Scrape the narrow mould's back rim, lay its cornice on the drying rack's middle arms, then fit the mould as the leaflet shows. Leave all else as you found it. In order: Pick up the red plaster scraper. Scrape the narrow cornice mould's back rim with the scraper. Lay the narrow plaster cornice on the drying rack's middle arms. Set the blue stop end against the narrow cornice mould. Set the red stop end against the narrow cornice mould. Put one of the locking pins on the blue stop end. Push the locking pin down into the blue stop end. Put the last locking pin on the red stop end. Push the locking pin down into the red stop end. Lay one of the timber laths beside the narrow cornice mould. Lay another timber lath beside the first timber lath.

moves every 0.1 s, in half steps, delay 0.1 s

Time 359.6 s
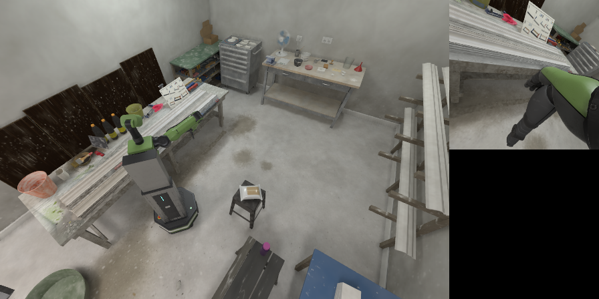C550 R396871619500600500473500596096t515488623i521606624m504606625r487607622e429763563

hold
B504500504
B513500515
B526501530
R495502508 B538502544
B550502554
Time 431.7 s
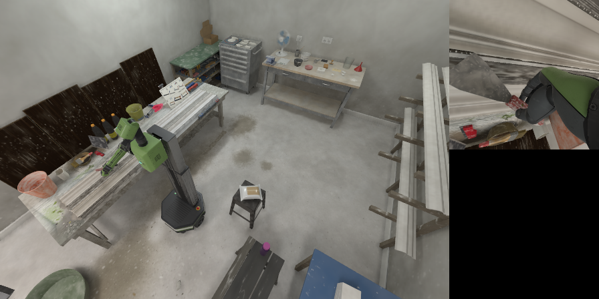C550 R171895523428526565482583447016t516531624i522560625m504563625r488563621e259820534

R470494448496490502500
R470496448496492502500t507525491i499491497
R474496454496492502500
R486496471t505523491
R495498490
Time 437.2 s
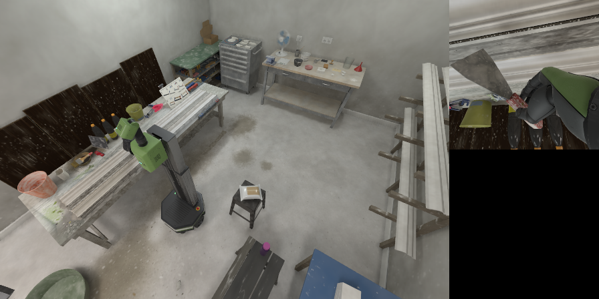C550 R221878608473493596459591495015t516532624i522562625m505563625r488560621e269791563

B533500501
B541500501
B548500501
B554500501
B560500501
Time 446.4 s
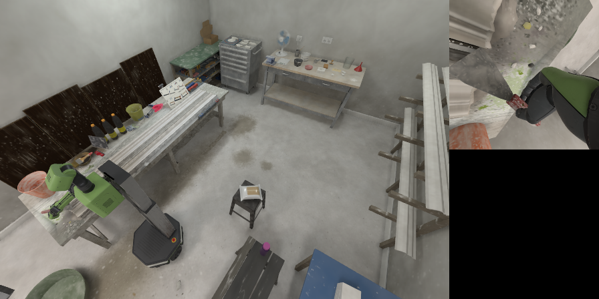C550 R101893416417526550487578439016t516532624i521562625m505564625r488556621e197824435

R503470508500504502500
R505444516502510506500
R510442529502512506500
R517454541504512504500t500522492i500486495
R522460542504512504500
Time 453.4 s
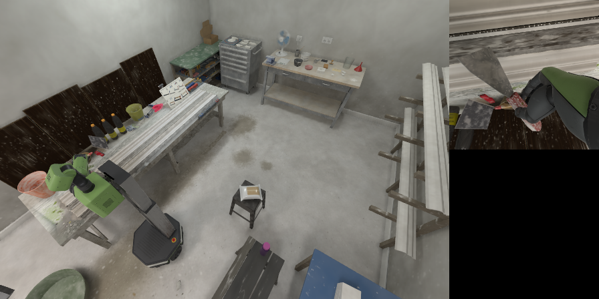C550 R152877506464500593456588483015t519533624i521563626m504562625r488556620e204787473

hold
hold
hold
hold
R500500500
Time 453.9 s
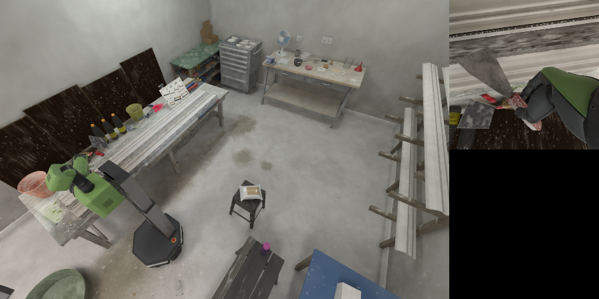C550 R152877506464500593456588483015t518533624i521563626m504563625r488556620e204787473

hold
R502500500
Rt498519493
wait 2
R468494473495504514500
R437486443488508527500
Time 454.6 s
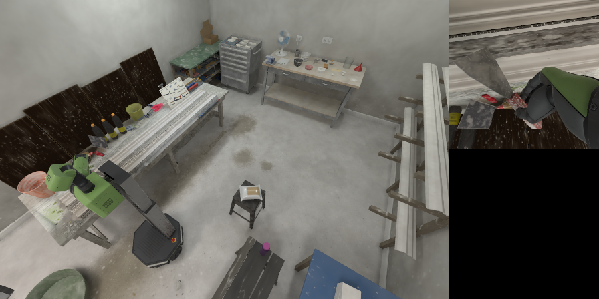C550 R152878506464500593456588483015t517533624i521563625m504563625r488556620e204787473

R428482432485508531500
R434480435485508531500
R439478439482510530500
R443478441482510530500
R449480444480510528500
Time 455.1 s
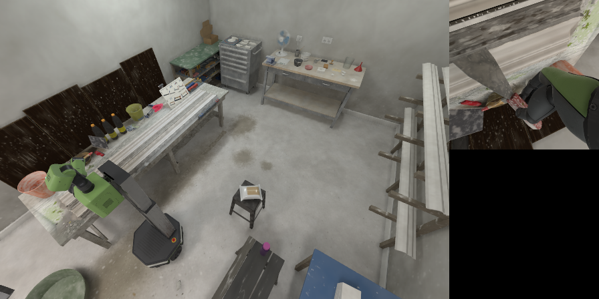C550 R135874490472505596433570477015t516533624i521563625m504563625r488556620e198790467

R451482446480512528500
R455484448478512526500
R462486449478512526500
R466488453478514524500
R468492453476514522500t498520493
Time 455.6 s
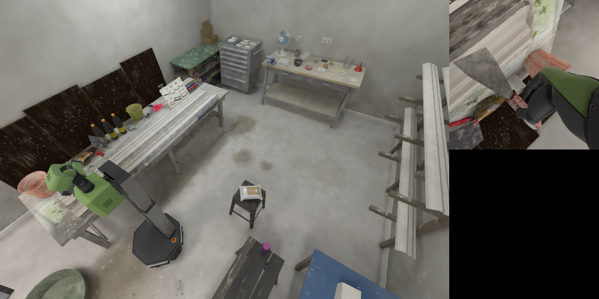C550 R123870475480518596415546474015t516533624i521563625m504563625r488556620e194794462

R472498454476514520500
R474500456476516520500
R476502456473518518500
R480506456473518518500
R482508455475518516500
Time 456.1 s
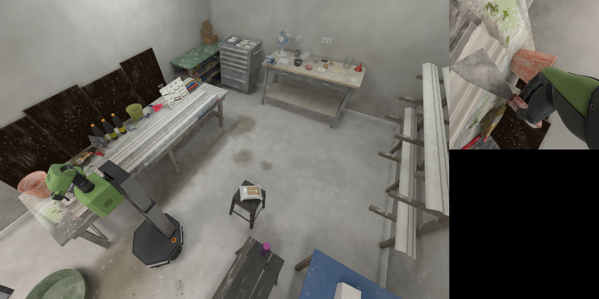C550 R115871462490538592405522480016t515532624i521562625m504563625r488556620e192801456

R482508457475518514500
R484512457475518514500t500519493i499490496m500492496
R486512457475520514500
R488514457475522514500
R488514457475524512500t501523491i500487496m500490496
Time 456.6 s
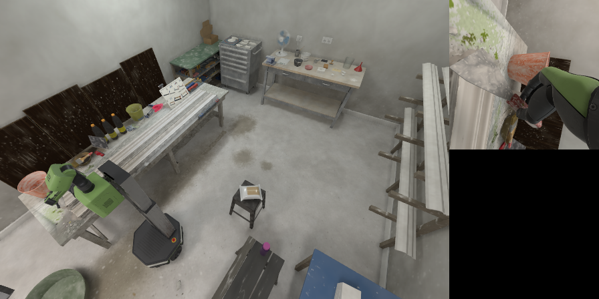C550 R111875450500559581400506495016t515532624i521562625m504563625r488556620e191809448

R488514457477524512500t502527489i500485495m500489496r500499500
R490514457477524510500t502528488m500489495
R491512459477526510500t502527489
R492512458477526510500t502526489
R492512458479526510500t501525490i499486495
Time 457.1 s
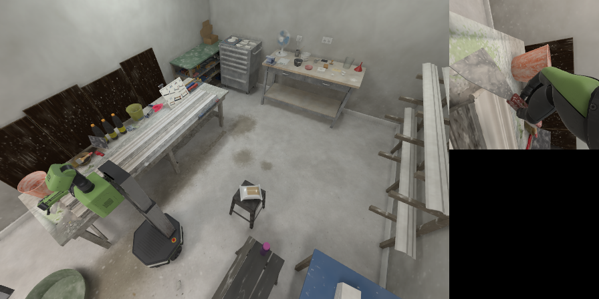C550 R109879437510577563402497519015t515533624i522562625m504564625r488555620e189815436

R492510456479528508500t501524491m501490496
R492508454479528508500t501523491i499487495
R492508454481528508500t501522492i499487496
R494506452481528508500t501521492i499488496
R494504452481526508500
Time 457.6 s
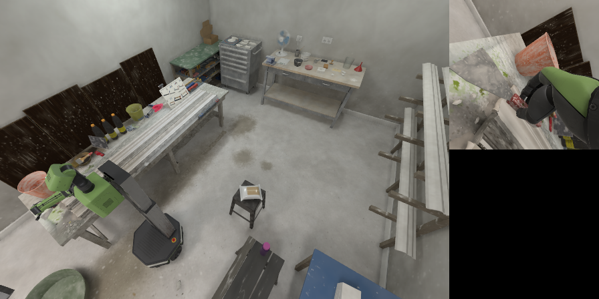C550 R107883424518589542411497545015t515533624i522562625m504564625r488555620e185817423

R497502470488516503500m500491496r500501500
hold
hold
hold
B498500500
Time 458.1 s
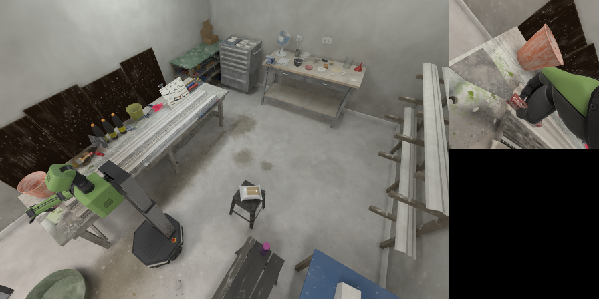C550 R107884417520593532417499556015t515532624i522562625m504564625r488555620e183817416

B493500500
B487500500
R502498502 B479500500
B471500500
Rt502522492m501490496 B465500500
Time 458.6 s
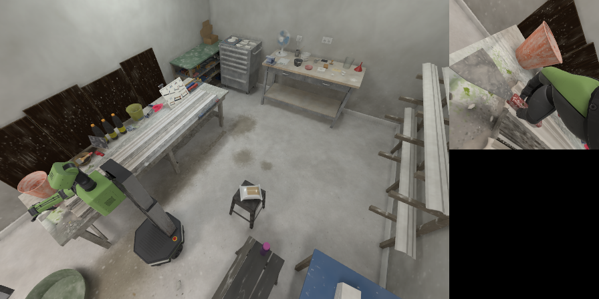C550 R109884422520593532417499556015t515532624i522562625m504564625r488555620e186817421

B459500500
B453500500
B447500500
B443500501
B439500501
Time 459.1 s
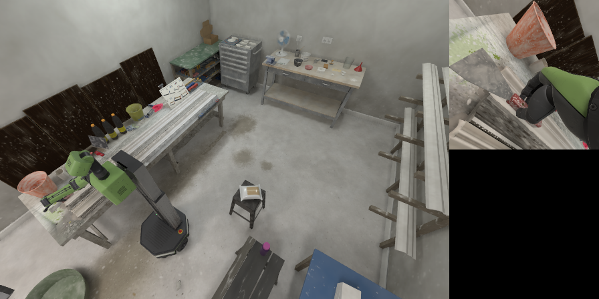C550 R122884441520593532417499556015t515532624i522562625m505564625r488556620e199817440

B435500500
B432500500
B430500499
B429500499
B429500500
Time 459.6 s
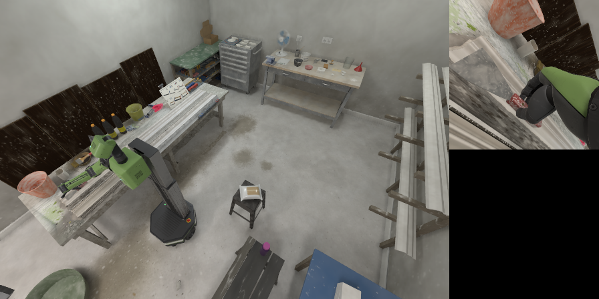C550 R142884471520593532417499556015t515532624i522562625m505564625r488556620e219817470

B429500501
B431500501
B433500501
B435500501
B438500501
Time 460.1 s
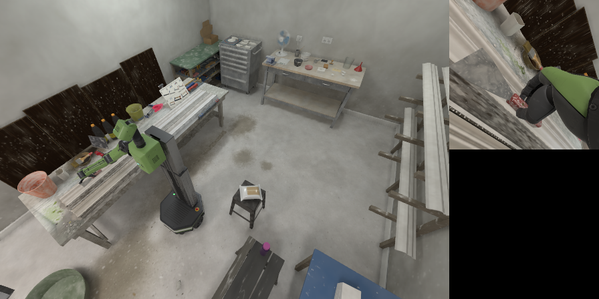C550 R164884504520593532417499556015t515532624i522562625m505564625r488556620e240817502

B443500500
B447500500
Rt503522492m500491496 B452500500
B458500500
B464500500
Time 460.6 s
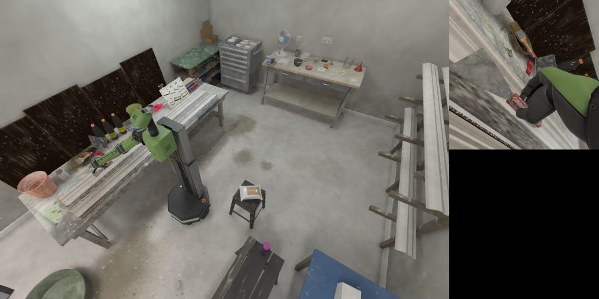C550 R181884529520593532417499556015t516532624i522562625m505564625r488556620e257817528

B470500500
Ri498487495 B477500500
B485500500
B492500500
Rt502524491i500486495
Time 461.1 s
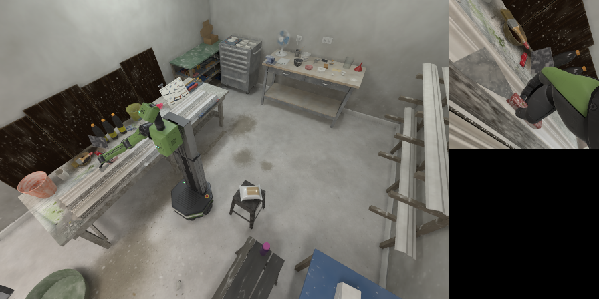C550 R189884542520593531417499556015t516532624i520562625m504563625r488555620e266817541

Rt502525490i500485495m500491497
hold
hold
Rt502524490
Rt501523491
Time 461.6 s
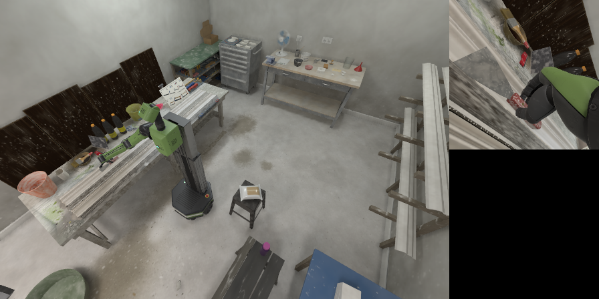C550 R189884542520593532417499556015t516533624i521563625m504563625r488555620e266817541

hold
hold
R502496504502502498500t501522492i499486495
R505492508504502498500
R504492506t501521492i500486495
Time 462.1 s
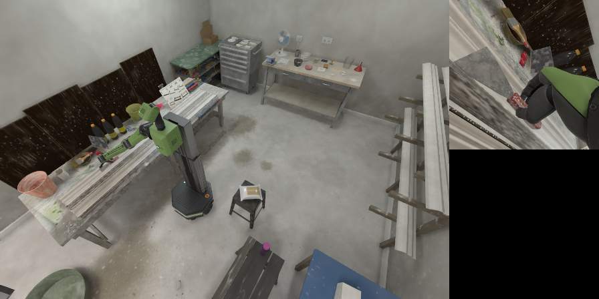C550 R189884543521592532417500556015t516533624i521563625m504563625r488555620e266817541

hold
Rt500521492
hold
R500500502
R500508502e500508498
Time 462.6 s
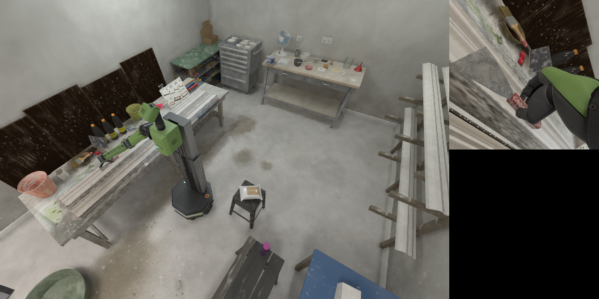C550 R190883543521592533417499556015t516532624i521562625m504563625r488555620e266817542

R500520500e500522498
R500536498e500534498
R500548498e500542496
R500552498e500544496
R500548498e500544498
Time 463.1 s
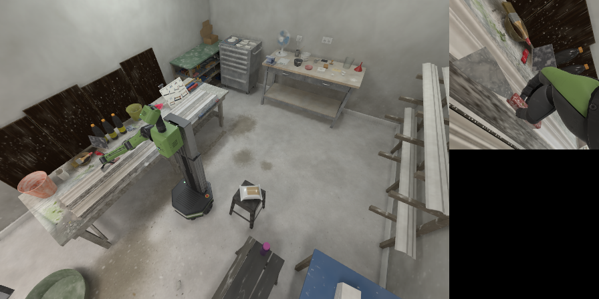C550 R190891544522592533417499556015t516532624i521562625m504563625r488555620e266823542

R500544500e500542498
R500542500e500542500
R500542500e500542500
R500542498e500542500
R500540498e500542500
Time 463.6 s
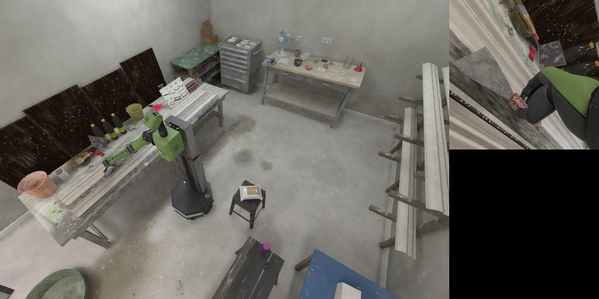C550 R190903544522592533417500556015t516532624i521562625m504563625r488555620e266836541

R500530500e498540502
R500516500e498522502
Re500506500
hold
hold
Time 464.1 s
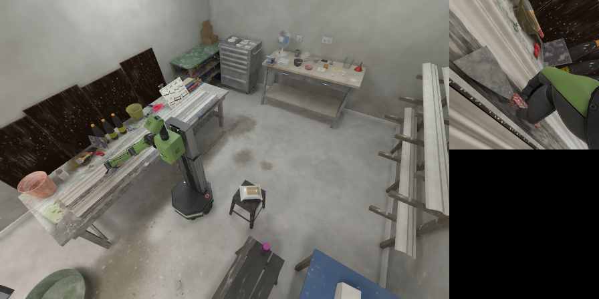C550 R190910543521592533417499556015t516532624i521562625m504563625r488555620e266844542

hold
Ri499488496
Rt500510497i499494498m500496498
Rt500499500i501500500m500501500
Rt500498500i500502500m500502500r500502500
Rt500498500i500503500m500503500r500504500
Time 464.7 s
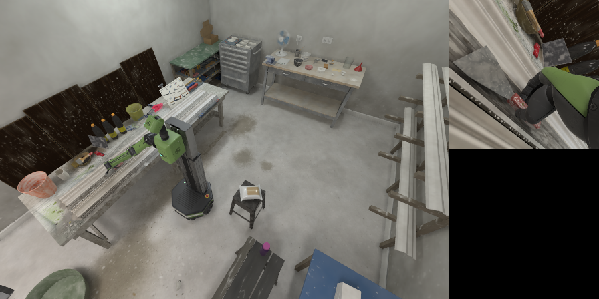C550 R190910543521592533417499556018t516530624i522563625m504564625r488556620e266844542

Rt500497500i500504500m500504500r500505500
Rt500491500i500509500m500508500r500510501
Rt499491500i500512500m500507500r500511501
Ri500513500r500511501
Ri500512501r500508500
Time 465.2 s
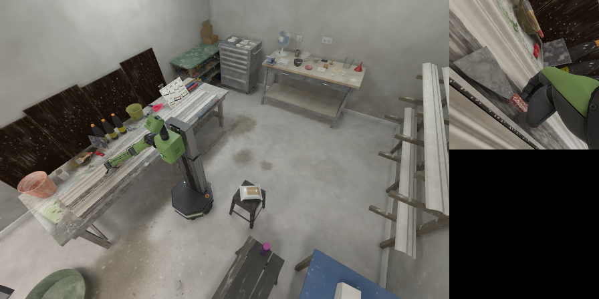C550 R190910543521592533417499556034t515522624i521569624m504573625r488568621e266844542

Ri500512501
R498486502502502500500t500498500i500512501r500502500
R498458502508502499500i500513502
R498430502510502499500t500499500i500504501
R502410500512504499500i500494500
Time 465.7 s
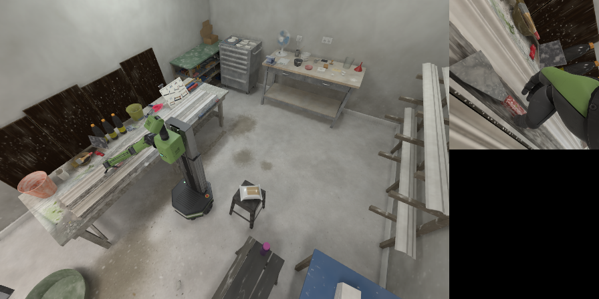C550 R189904544522591536418497557044t515520624i521583625m504574625r488574621e265843543

R502426500510504499500i500491500
R502466500t500501500
hold
hold
R502500496500498498500
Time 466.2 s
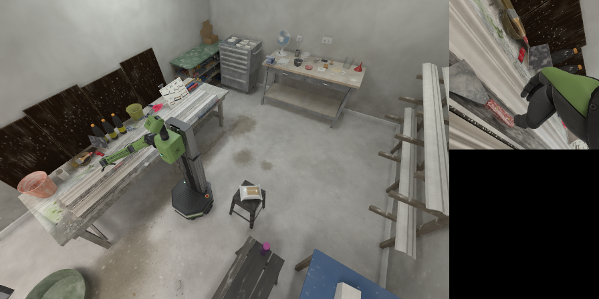C550 R190892544523589540419494558039t515520624i521574626m504574625r488574621e264840546

R504500476499486494500
R504500453499472488500
R505500445501466484500
R505498443501466484500
R507500443501466484500
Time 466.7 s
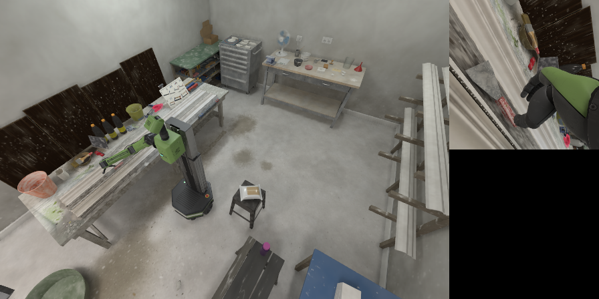C550 R191891534522586545409503540039t515520624i521574626m504574625r488574621e264841544

R509500443501466484500
R511498443501466484500
R511498443501466486500
R513500445501466486500
R515500445503466484500
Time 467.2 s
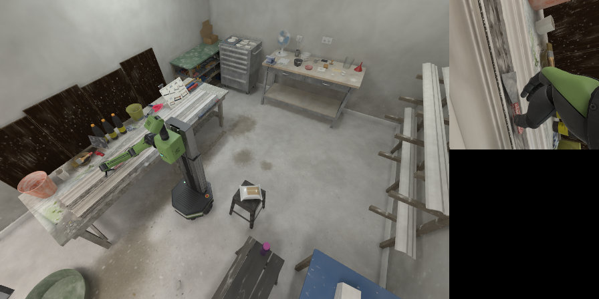C550 R194891519519583553402516509039t515520624i521574626m504574625r488574621e266844539

R515498445503468484500
R517500444503468484500
R519500444504466482500
R521498444504468482500
R523498444504468482500
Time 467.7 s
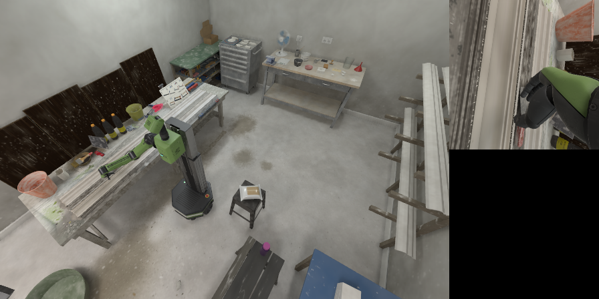C550 R199891505513578561408533479039t515520624i521574626m504574625r488574621e268847531

R524498446504468482500
R524500448504468482500
R526500450504468482500
R526498452506468481500
R526496452506470481500
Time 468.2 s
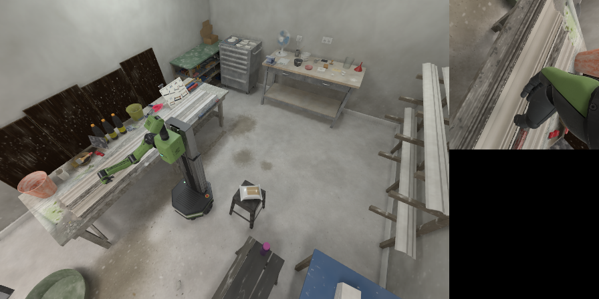C550 R205890491506573568426549455039t515520624i521574626m504574625r488574621e270849521

R528498453506470479500
R530498455506470479500
R531498459506470479500
R531500461506470479500
R533500461506470479500
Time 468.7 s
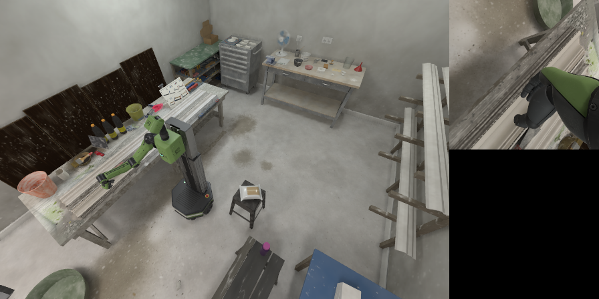C550 R213889479499568574452564440039t515520624i521574626m504574625r488574621e273849511

R533500463506470477500
R533500465508472477500
R533500467506472477500
R534500469506472477500
R536500471506472477500
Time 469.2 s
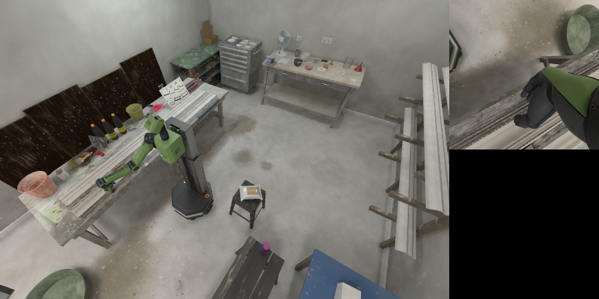C550 R222889470491564577485575436039t515520624i521574626m504574625r488574621e275848501

R536500471506472477500
R534500473506474477500
R521500482503484486500
hold
hold
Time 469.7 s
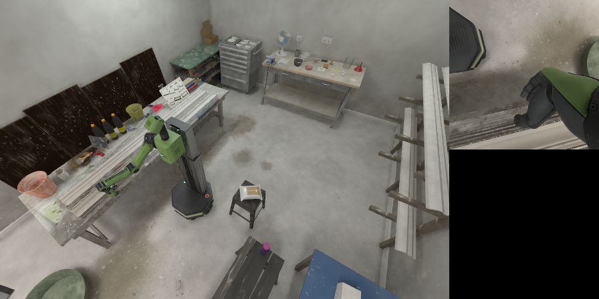C550 R230889464486562577511579439039t515520624i521574626m504574625r488574621e278846494

R500500500500500500500
hold
B505500499
B513500497
B521500494
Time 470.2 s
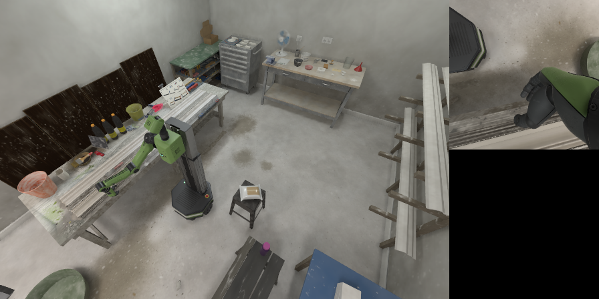C550 R229889464486562577511579439039t515520624i521574626m504574625r488574621e278846493

B530500491
B539500489
B545499487
B551499484
B557499485
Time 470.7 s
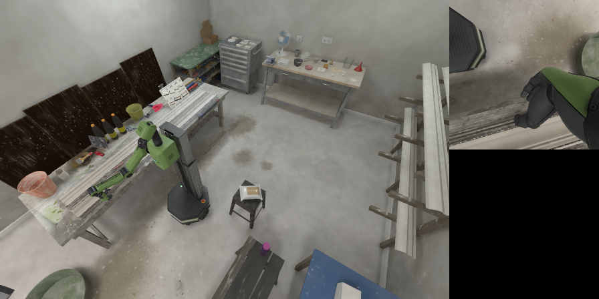C550 R215889453489562578509579439039t515520624i521574626m504574625r488574621e267846482

B563499484
B566499482
B568499481
B568499481
B569499481
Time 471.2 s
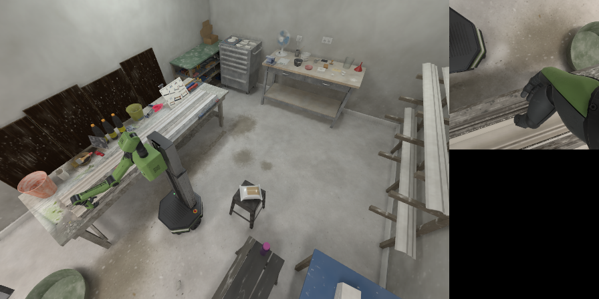C550 R190889434494562579505579438039t515520624i521574626m504574625r488574621e245846461

B567499481
B564499482
B561499483
B557499485
B551499486
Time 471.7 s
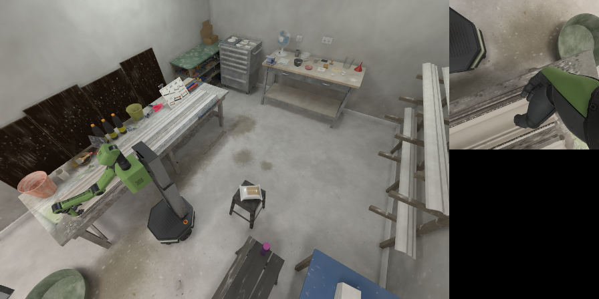C550 R164889418500562579500579438039t515520624i521574626m504574625r488574621e220846440

B543499488
B536499491
B529500495
B521500498
B511500497
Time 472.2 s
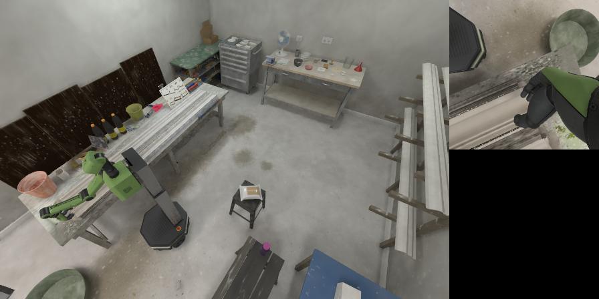C550 R149889409503562579498579438039t515520624i521574626m504574625r488574621e204846429

hold
hold
hold
hold
hold
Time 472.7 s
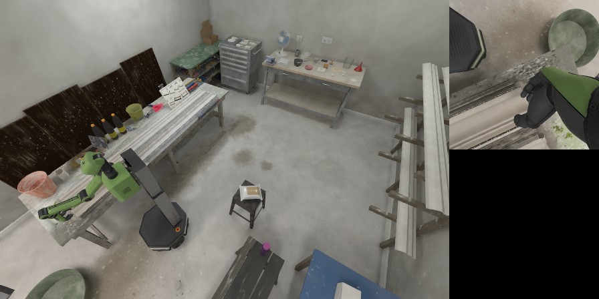C550 R148889409503562579498579438039t515520624i521574626m504574625r488574621e201846427

hold
hold
R495538490498500500500
R491576483496500498500
R493586487496500498500
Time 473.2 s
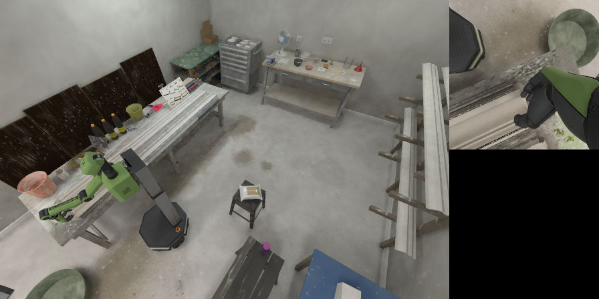C550 R147895408503562578498578438039t515520624i521574626m504574625r488574621e201845426

R496578494
R500564498496500502500
R500544498
R501526506
R499512516502498500500
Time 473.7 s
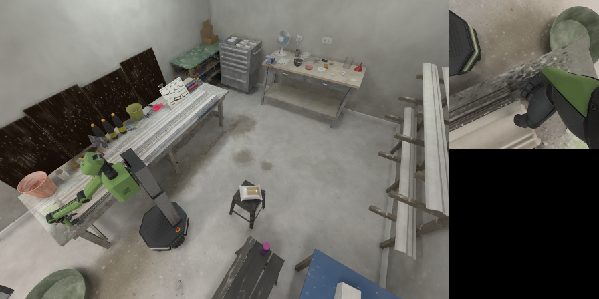C550 R147912408504564576498577436039t515520624i521574626m504574625r488574621e201843423

R500504522
R502498522504500502500
R501498514
hold
hold
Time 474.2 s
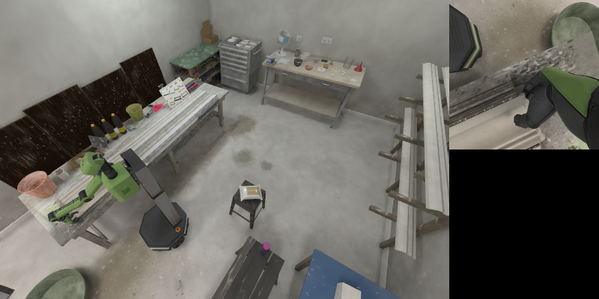C550 R147913412503563578498578437039t515520624i521574626m504574625r488574621e202845426

R500492504
R499482506
R501478506502500500500
R501474506502500500500i500495499m501495499
R502472506i500491499m501492499
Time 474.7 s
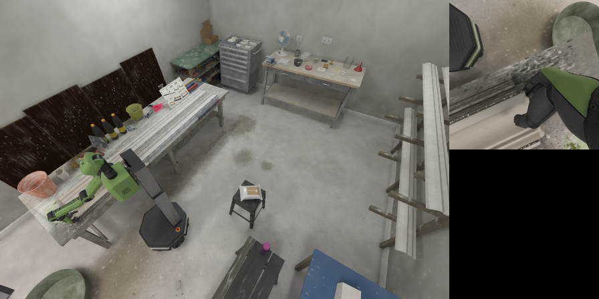C550 R146910412503562578498578438047t515520624i521582626m503581627r488574621e202846427

R503470508502500500500i500486498m501488498
R507474509502500500500i500484498m501486498
R507480511502500502500i500482497m501484497
R507488515502500502500i500482497m501484496
R508490521504502500500i500479497m501484496
